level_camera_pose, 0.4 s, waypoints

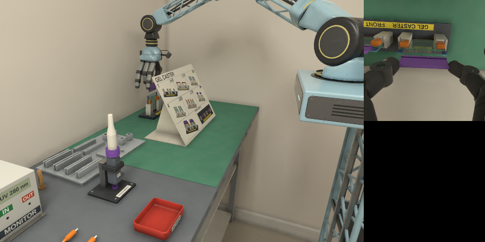R -143 290 1366, 1 100 0, -39 0 -92, 73, tips 0 -50 176, 30 95 176, 0 46 178, -30 95 176. Base. Camera 468, 1 34 94, 100 -3 0
R464572591501600500461500408073t500500500i500500500m500500500r500500500 B500500500

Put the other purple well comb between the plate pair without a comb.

R465575592501600500461500408059t500508499m500486498
